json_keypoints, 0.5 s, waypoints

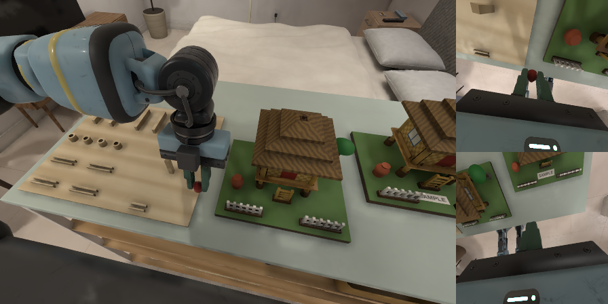R 418 -348 282, 0 0 -100, -1 -100 0, 0. L 382 113 112, -21 1 -98, 0 -100 -1, 19. Base. Head 11 51. Camera 197 15 461, 61 13 -78, 20 -98 0
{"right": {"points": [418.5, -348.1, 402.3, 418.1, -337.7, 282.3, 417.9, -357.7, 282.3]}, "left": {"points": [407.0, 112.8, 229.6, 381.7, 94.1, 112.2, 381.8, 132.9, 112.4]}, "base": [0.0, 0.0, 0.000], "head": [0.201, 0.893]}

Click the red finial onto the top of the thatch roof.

{"right": {"points": [418.6, -348.1, 400.9, 418.0, -337.7, 281.0, 417.8, -357.7, 280.9]}, "left": {"points": [491.9, -6.1, 347.9, 465.8, -15.8, 230.8, 465.7, 4.2, 230.9]}, "base": [-0.1, 0.2, 0.000]}
